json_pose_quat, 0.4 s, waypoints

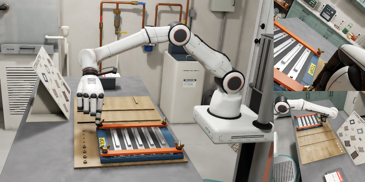R 715 164 76, -1 24 -97, 0 97 24, 0, tips 30 63 114, 24 70 177, 9 62 106, -14 57 94, -31 55 85. Base. Camera 796 1361 645, -19 -92 -34, -98 18 5
{"arm": {"position": [0.715, 0.164, 0.076], "rotation": [0.003, 0.001, -0.993, -0.120], "gripper": 0.000, "thumb": [0.030, 0.063, 0.114], "index": [0.024, 0.070, 0.177], "middle": [0.009, 0.062, 0.106], "ring": [-0.014, 0.057, 0.094], "little": [-0.031, 0.055, 0.085]}, "base": [0.000, 0.000, 0.000]}

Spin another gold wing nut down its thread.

{"arm": {"position": [0.716, 0.133, 0.076], "rotation": [0.000, 0.000, -0.993, -0.121], "index": [0.024, 0.068, 0.177], "middle": [0.009, 0.062, 0.105]}}
